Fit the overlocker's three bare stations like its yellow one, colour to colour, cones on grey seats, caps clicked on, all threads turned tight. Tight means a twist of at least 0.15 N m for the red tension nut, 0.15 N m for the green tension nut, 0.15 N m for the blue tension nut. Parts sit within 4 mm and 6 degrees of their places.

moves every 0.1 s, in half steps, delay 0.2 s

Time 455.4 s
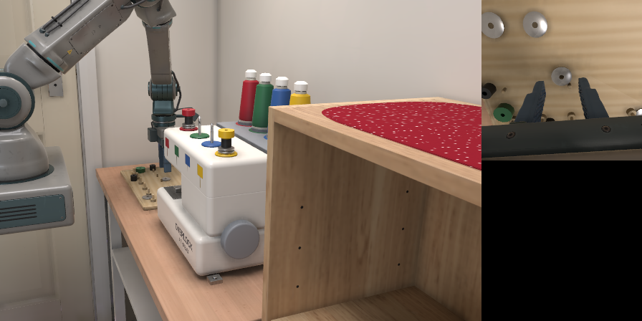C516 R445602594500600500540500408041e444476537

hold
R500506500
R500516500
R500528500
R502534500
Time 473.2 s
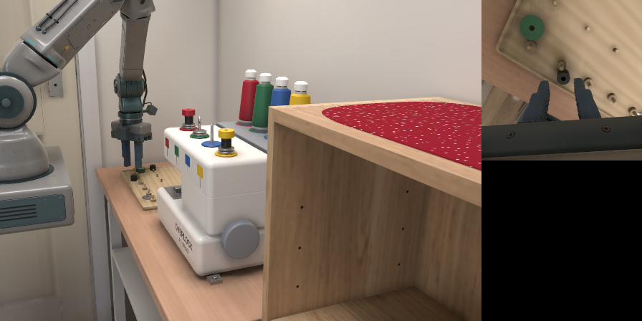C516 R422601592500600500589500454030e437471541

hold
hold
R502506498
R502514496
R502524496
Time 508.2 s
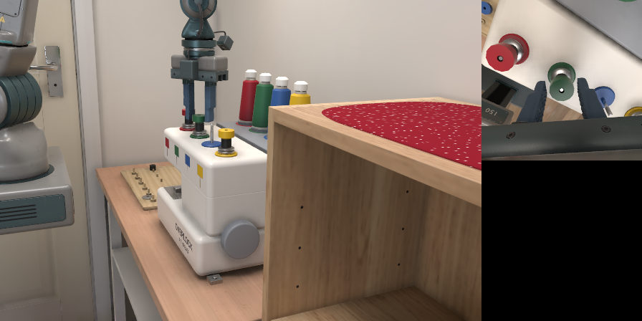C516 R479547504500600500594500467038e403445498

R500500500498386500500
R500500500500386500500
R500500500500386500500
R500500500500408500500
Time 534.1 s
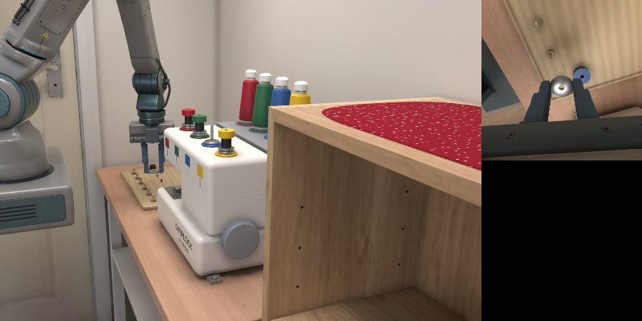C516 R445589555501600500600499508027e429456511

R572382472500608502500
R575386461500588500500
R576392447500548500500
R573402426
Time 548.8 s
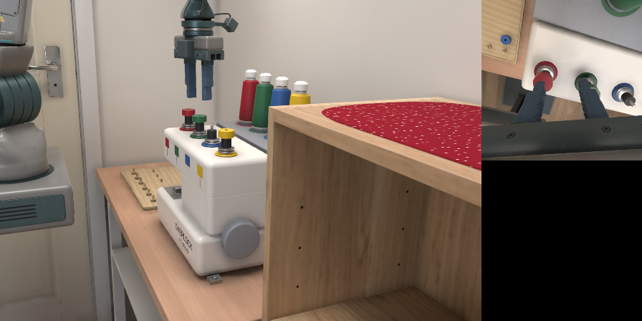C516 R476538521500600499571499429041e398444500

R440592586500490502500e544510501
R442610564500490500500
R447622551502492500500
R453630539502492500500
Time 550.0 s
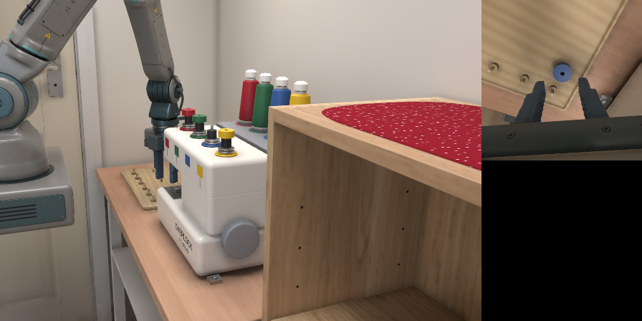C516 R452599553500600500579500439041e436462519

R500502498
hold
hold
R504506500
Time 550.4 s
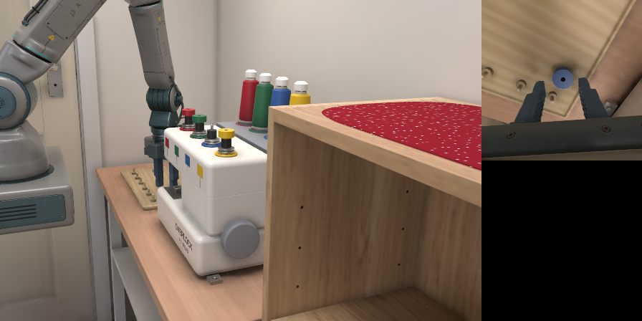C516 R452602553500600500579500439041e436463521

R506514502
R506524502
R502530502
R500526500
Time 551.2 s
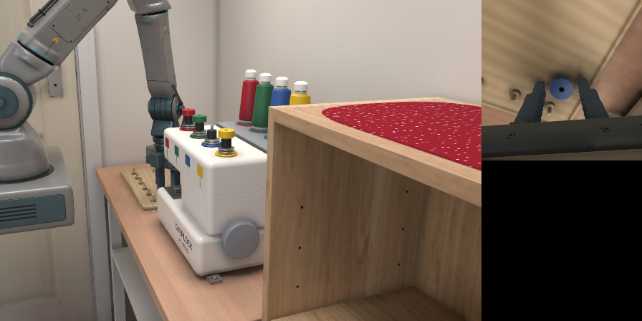C516 R453608553500600500579500439041e440467526

hold
hold
R500500500500500500460
hold
hold
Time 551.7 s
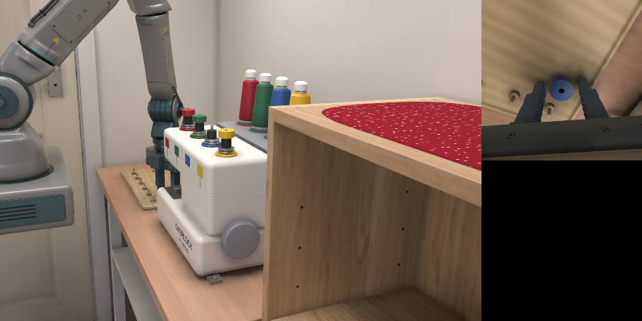C516 R453609553500600500579500439041e440467526

hold
R500490500
R500474500e492486471
R500448500
R500418498
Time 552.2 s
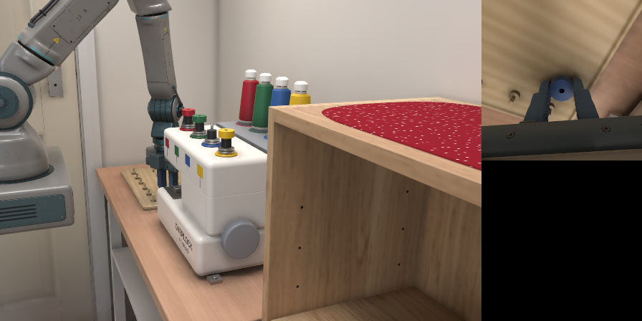C516 R453608553500600500579500439027e440467526

R500394500
R500384498
R504382494
R511382487
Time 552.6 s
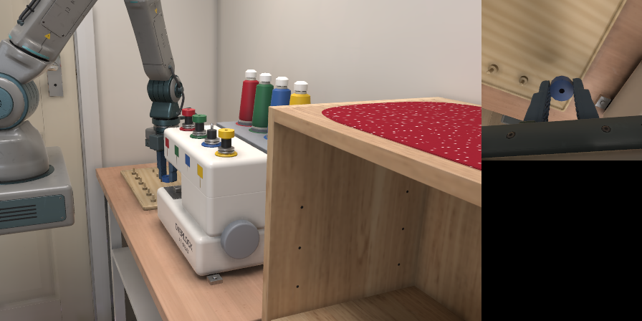C516 R453591553500600500579500439027e428456511

R521382477500488500500
R530384466500468500500
R543386451500446502500
R554392435500428502500
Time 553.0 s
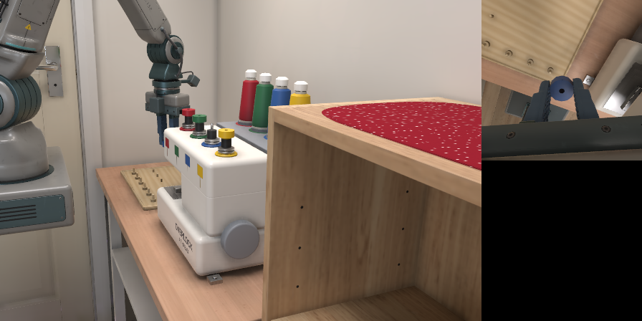C516 R455570551500600500581499441027e414449505

R565400424500418500500e457488475
R570408414500416500500
R568418402498416500500
R565428394498416500500
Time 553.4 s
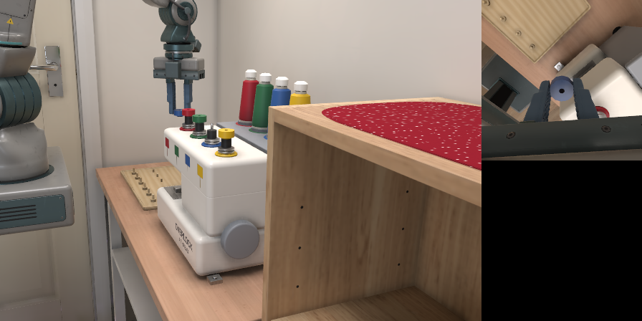C516 R467546538500600500599500488027e400444499

R557444383498416500500
R548462373500416500500
R541484366500416500500
R531502366498418500500e512514437
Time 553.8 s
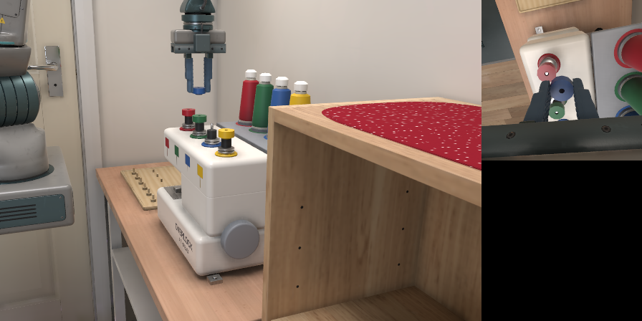C516 R478534519500600500593500538027e400444494

R523522383498434498500
R518540411500460500500
R511546447500482500500
R505540476
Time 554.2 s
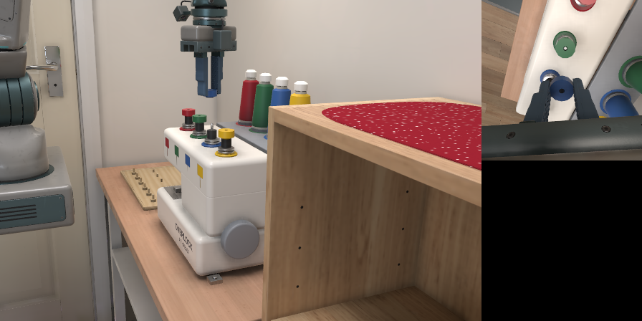C516 R485533494500600500561500580027e402447483

R500526494
hold
hold
hold
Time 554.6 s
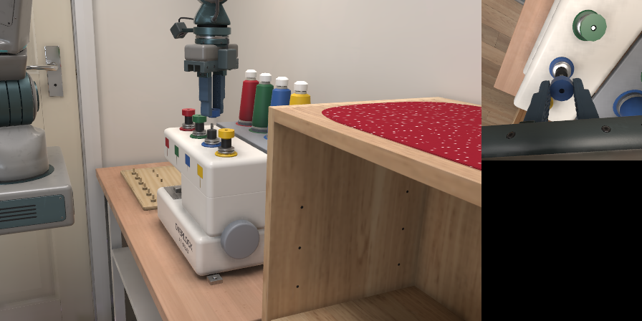C516 R486541487500600500554500584027e405449477

R500504500
R500508500
R500510500
R500510500
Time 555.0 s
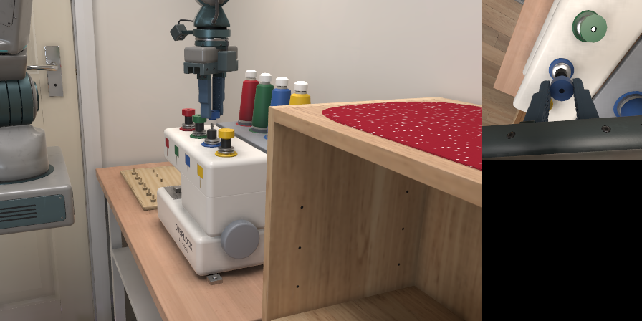C516 R486542487500600500554500584027e406449477

R500514500
R500518500
R500518500
R500520500
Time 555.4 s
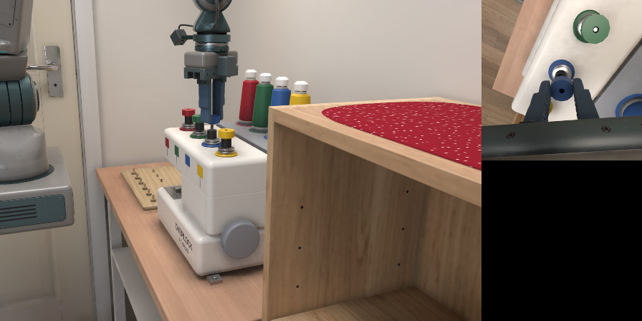C516 R486544487500600500554500584027e407450476

R500508500
hold
hold
R500504500500544500500
R500504500500586500500
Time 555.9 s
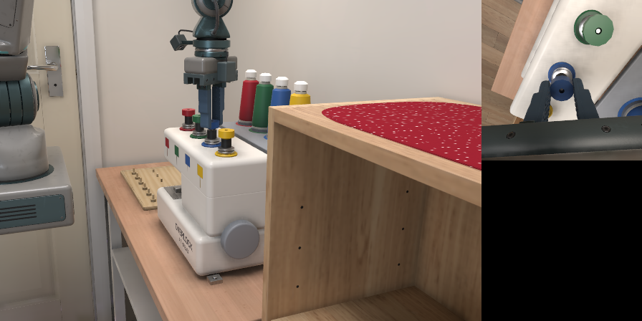C516 R486546487500600500554500584027e407450475

R500504500500612500500
R500504500500614500500
R500504500500614500500
R500504500500614500500
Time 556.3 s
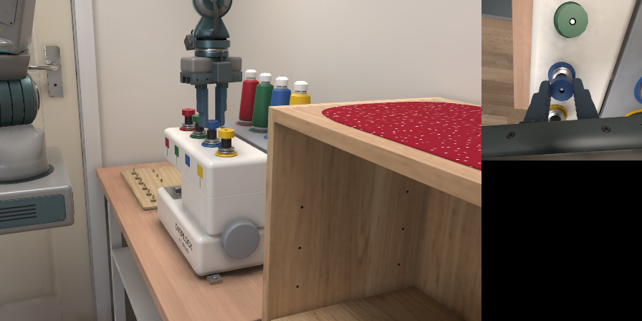C516 R486546487500600500590500543027e408449481

R500504500500614500500
R500504500500614500500
R500502500500616500500e501498512
R500502500500616500500
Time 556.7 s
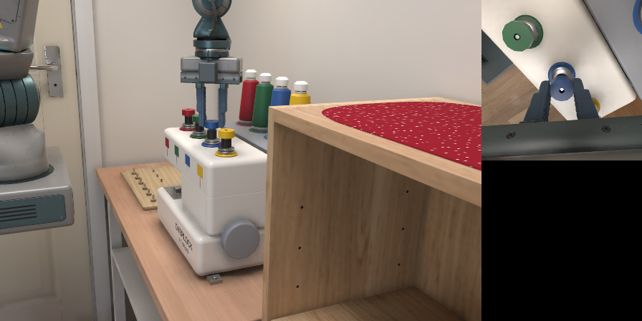C516 R486546487500600500597500477027e408448485

R498502500500614498500
R498502500500614498500
R498502500500614500500
R498502500500614500500
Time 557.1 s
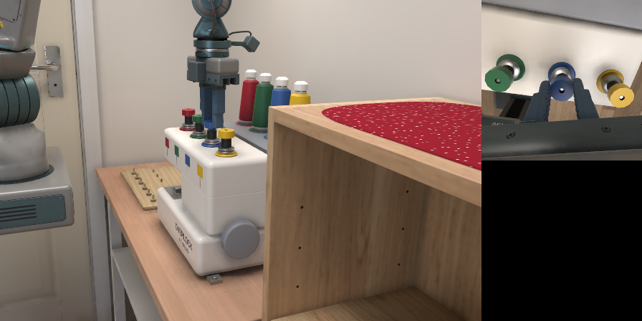C516 R486546487500600500553500415027e408448487

R498502500500614500500
R498502502502616500500
R498502502502616500500
R498502502502614500500
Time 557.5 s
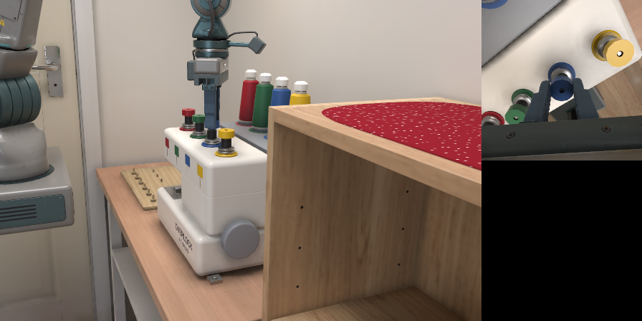C516 R486547487500600500479500402027e408447491

R498502502502614500500e500498504
R498502502502614498500
R498502502502614498500
R500502502500614498500
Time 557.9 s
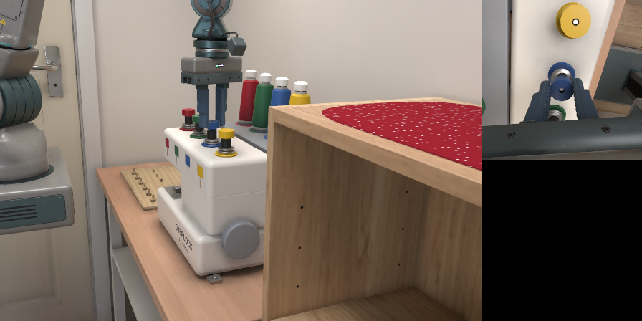C516 R486547487500600500411499454027e409447493

R500502502500614500500
R500502502502614500500
R500502502502614498500
R500502502500608498500
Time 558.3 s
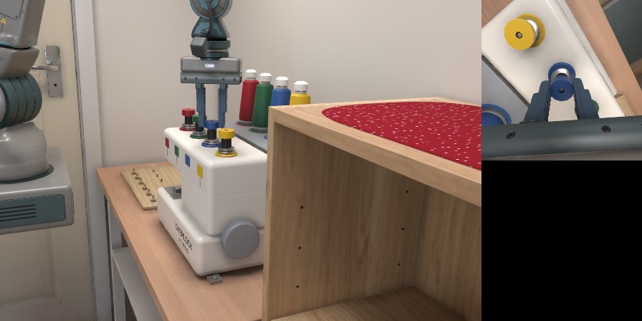C516 R486547487500600500402500519027e409447495

R500502502500572500500
R500502502500532500500
hold
hold
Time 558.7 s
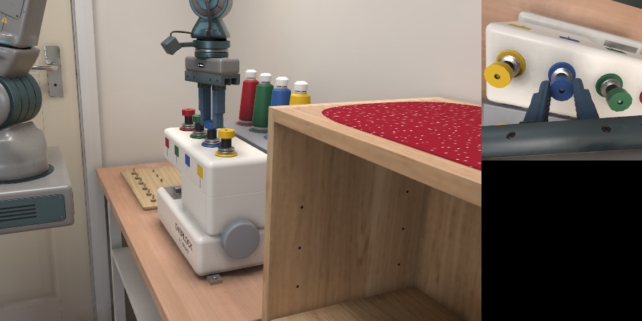C516 R486547487500600500436500577027e409447497

R500502502500500500511
hold
hold
hold
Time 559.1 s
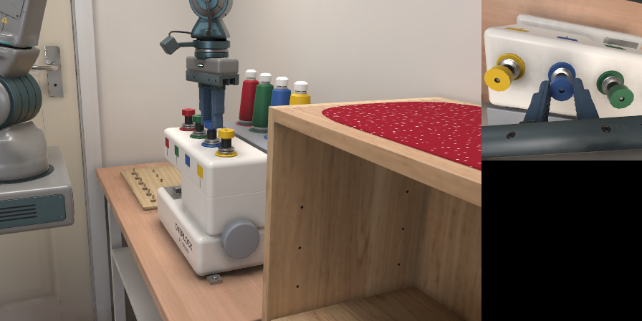C516 R486547487500600500438500579034e409447497

R500498500500494500500
R500498500500456500500
R500498500500416500500
R500500500500392500500e497500484
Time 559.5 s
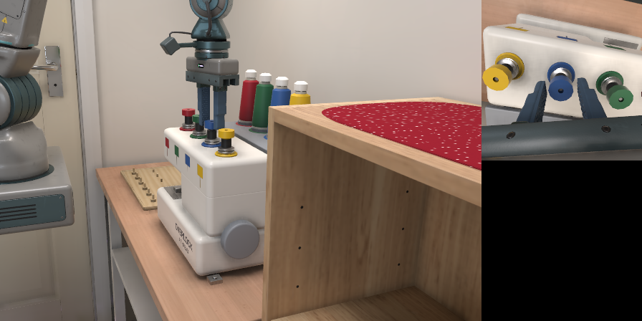C516 R486547487500600500430500572038e409447497

R500500500500386500500
R500500498500386500500
R500500500500386500500
R500500500500386500500
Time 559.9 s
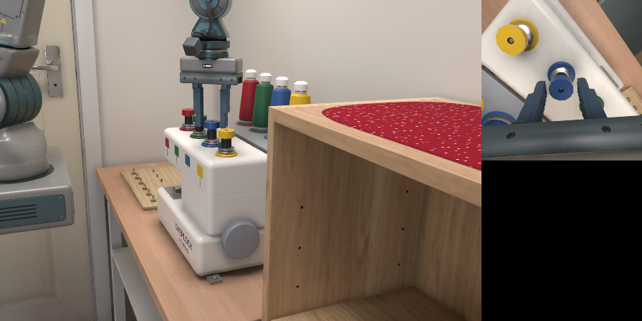C516 R486547487500600500401500514038e409447495

R500500500500386500500
R500500500498386500500
R500500500498386500500
R500500500500386502500
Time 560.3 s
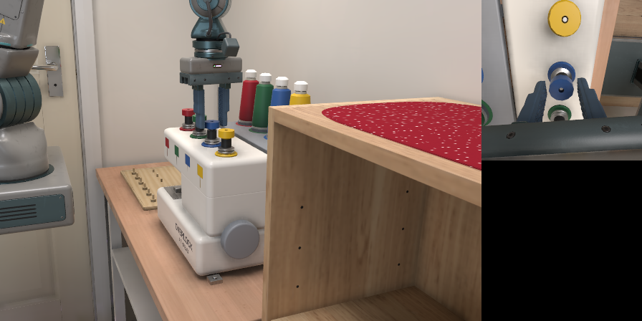C516 R486547487500600500420500440038e409447493

R500500500500386502500e499504480
R502500500500384500500
R500500500500386500500
R500500500500386500500
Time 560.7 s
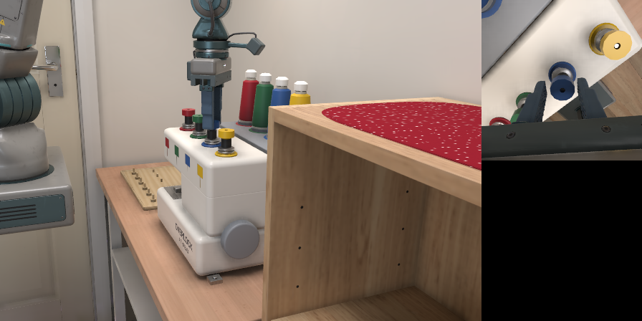C516 R486547487500600500486500401038e409447491

R500500500498386500500
R500500500500386500500
R500500500500386500500
R500500500500386500500
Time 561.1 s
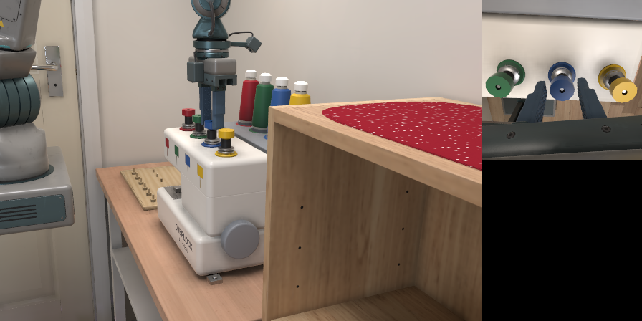C516 R486547487500600500560500420038e408448488

R500500500498386500500e497504478
R500498500498386500500
R500500498500386500500
R500500500500386500500
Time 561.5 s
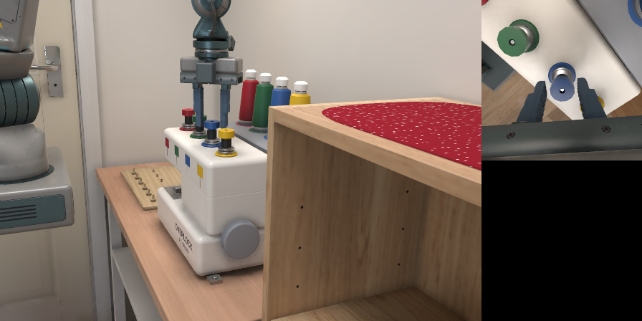C516 R486547487500600500600500496038e408448483

R498500502500392500500
R500500500500428500500
hold
hold
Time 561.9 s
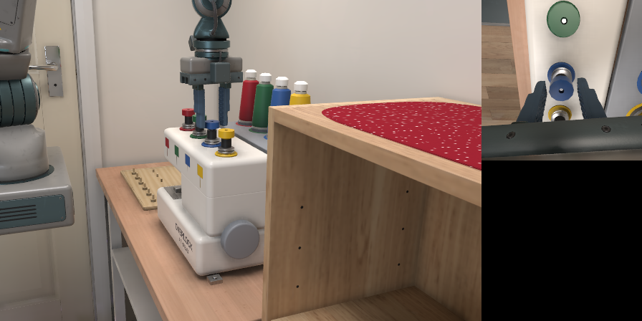C516 R486547487500600500582500557038e407449480

hold
hold
R500500500500500500462
hold
hold
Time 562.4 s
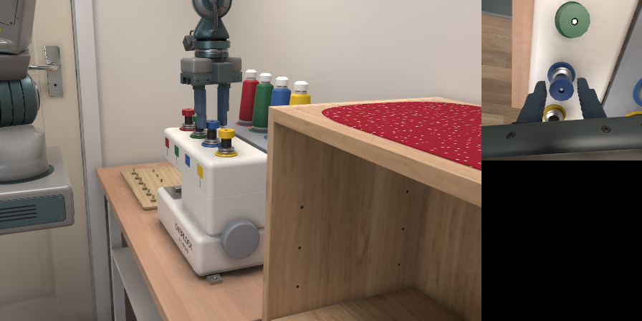C516 R486547487500600500579500562038e407449479

hold
R500500500500524500500
R500500500500566500500
R500500500500600500500
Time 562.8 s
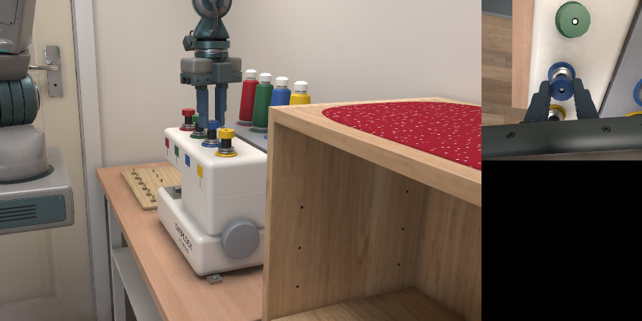C516 R486547487500600500579500561027e407449480

R500500500500612500500e501496518
R500500500500614500500
R500500500500614500500
R500500500500614500500
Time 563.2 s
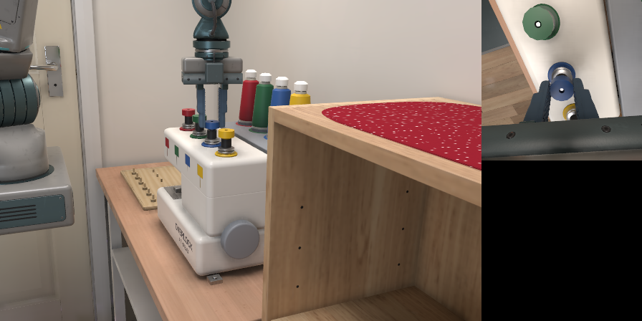C516 R486547487500600500600500510027e408448483

R500498500500614500500
R500498500500614500500
R500498500500614498500
R500498500500614498500
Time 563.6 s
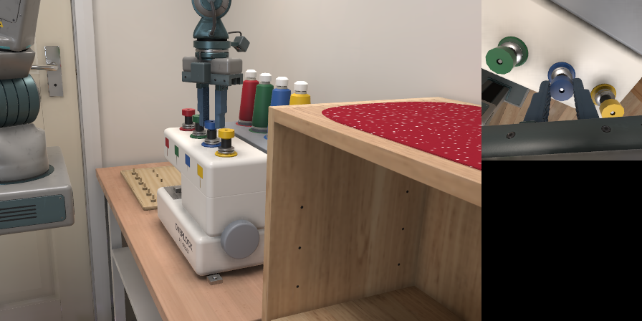C516 R486547487500600500577500437027e408448487

R500498500500614498500
R498498500500614498500
R498498502500614498500e500498506
R498498502502616498500
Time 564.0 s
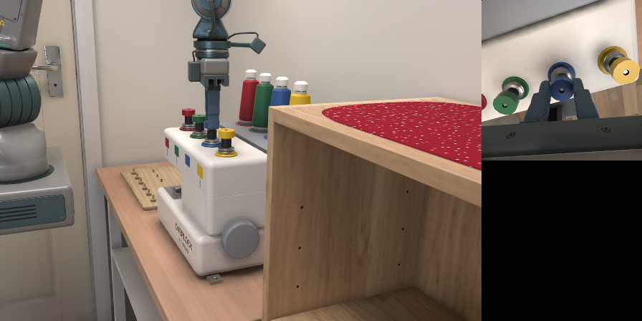C516 R486547487500600500510500400027e409447490

R500498502502616500500
R500498502502614500500
R500498502502614500500
R500498502500614498500
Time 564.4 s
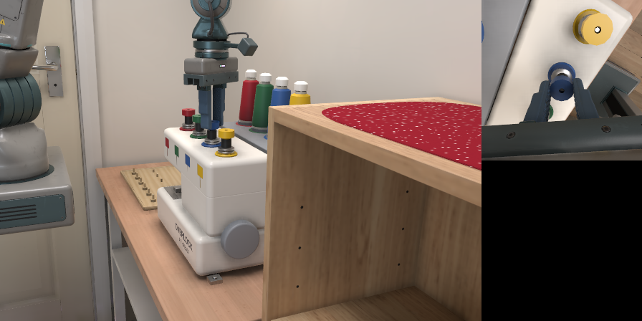C516 R486547487500600500429500430027e409447492

R500498502500614498500
R500498502502614498500
R500498502502614498500
R500498502500614498500
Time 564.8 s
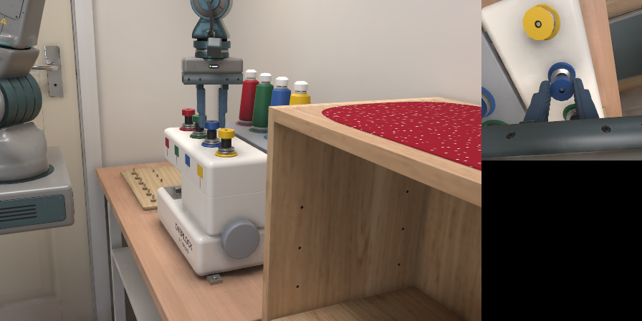C516 R486547487500600500400500490027e409447494

R500498502500614498500
R500498502500592498500
R500498502500550498500
hold
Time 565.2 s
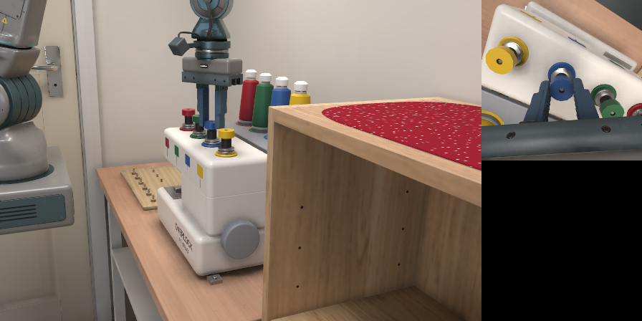C516 R486547487499600500423500563027e409447497

hold
hold
R500498502500498500511
hold
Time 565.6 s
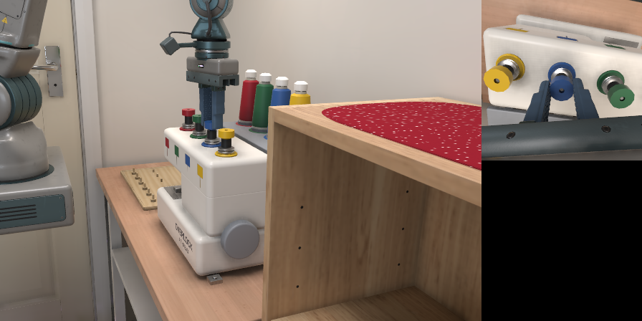C516 R486547487500600500439500579027e409447497

R500500500
R500502498500500498500
R500500498500476498500
R500500500500436500500e497500488
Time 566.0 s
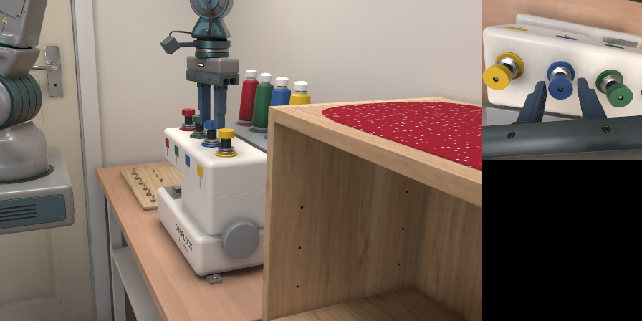C516 R486547487500600500438500578038e409447497

R500500500500400500500
R500500500500388500500
R500500500498386500500
R500500500498386500500
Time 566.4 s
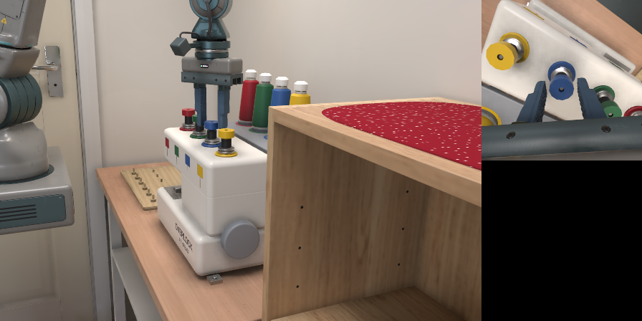C516 R486547487500600501406500533038e409447495

R500500500500386502500
R500500500500386502500
R500500500500386500500
R500500500500384500500e497500484
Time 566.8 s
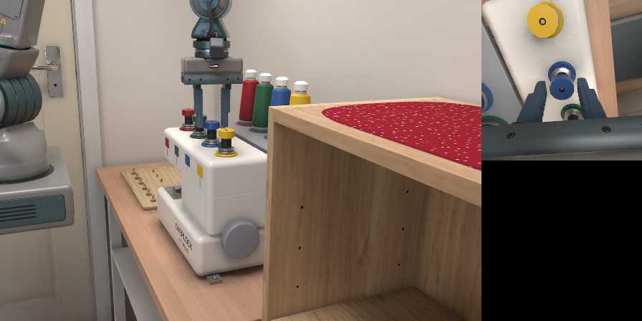C516 R486547487500600500406500466038e409447494

R498500500500386500500
R500500500498386500500
R500500500498386500500
R500498500500386500500
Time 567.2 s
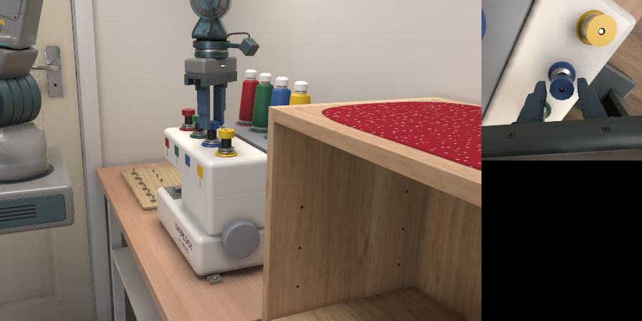C516 R486547487500600500458500409038e409447491

R500500498500386502500
R500500500500386500500e499504480
R500500500500386500500
R500500500500386500500
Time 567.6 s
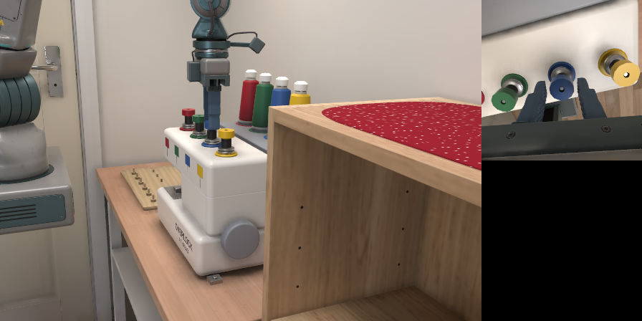C516 R486547487500600500534500406038e408447489

R500500500498386500500
R500500502498386500500
R500500500500386500500
R500500500500386500500
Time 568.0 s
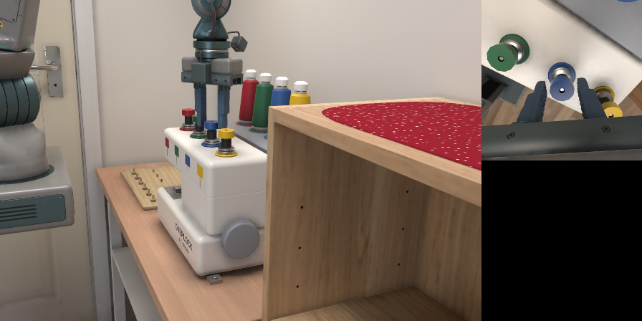C516 R486547487500600500594500467038e408448485

R500500500500386500500e498506472
R500500500500384500500
R500500498500408500500
R500500500500452500500
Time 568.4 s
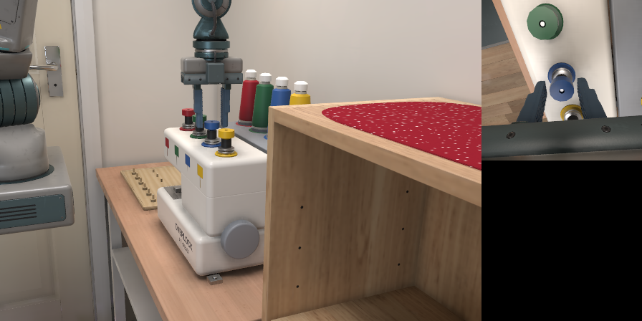C516 R486547487500600500594500534038e408448482

R500500502500486500500
hold
hold
R500500500500500500462
